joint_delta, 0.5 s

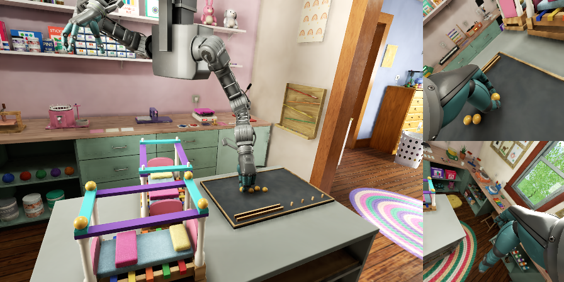R joints 112 15 -91 92 -104 86 -102, 544 49 517, 0 0 -100, 100 0 0, 96, tips 15 -12 123, 21 106 124, 4 106 125, -13 107 122. L joints -34 15 36 106 18 -49 20, 268 593 33, 0 0 -100, -72 -69 0, 8, tips 15 -30 124, 15 -62 125, 7 -44 66, -10 -41 59. Torso joints 603. Base. Camera 1006 909 507, -79 -51 -34, -56 82 6

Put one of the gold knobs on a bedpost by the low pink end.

R500500500500500500500500 L544557496583501364537492t500493498i501506499m500500498r500500499 B500500500
